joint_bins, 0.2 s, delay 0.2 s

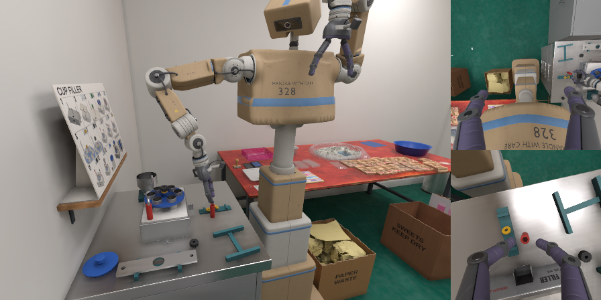R joints -7 84 -47 117 -33 -15 119, 164 -400 963, 7 24 -97, 96 -27 0, 34, tips 0 -26 146, 0 25 147. L joints 160 -13 -118 81 -44 73 -71, 284 -15 1440, 0 0 -100, 0 -100 0, 126, tips 0 75 146, 0 -74 147. Torso joints 740. Base. Camera 941 -549 1409, -92 24 -30, 25 97 0

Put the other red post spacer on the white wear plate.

127 122 127 121 129 127 123 69 128 128 128 128 128 128 128 128 128 128 128 128 128 255 128 128 128 128 128 128 128 128 128 128
